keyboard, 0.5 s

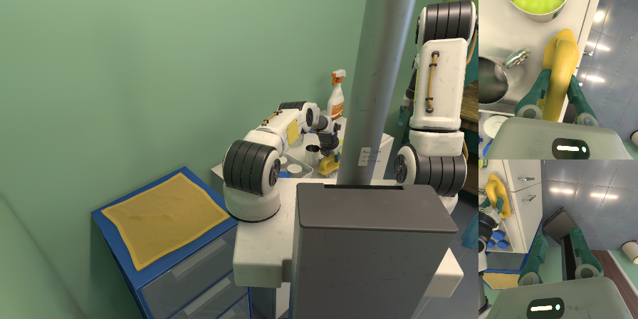R 514 513 858, 0 100 0, 86 0 -51, 36. L 343 760 1031, 31 91 26, 63 1 -78, 20. Camera 748, -4 59 81, 100 6 0

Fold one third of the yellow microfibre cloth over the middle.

L> a2 r4 s1 z16
